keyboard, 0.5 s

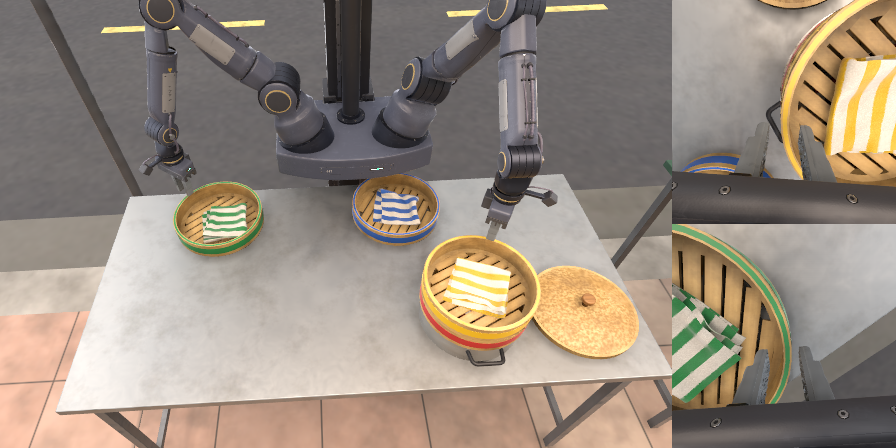R -488 963 982, 0 100 0, -84 0 54, 28. L 366 851 706, 0 100 0, -46 0 -89, 28. Base. Camera 1796, -2 76 65, 100 2 0

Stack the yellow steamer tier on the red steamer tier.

R> f14 L> d57 f17 s19 k2 e8 l3 z12
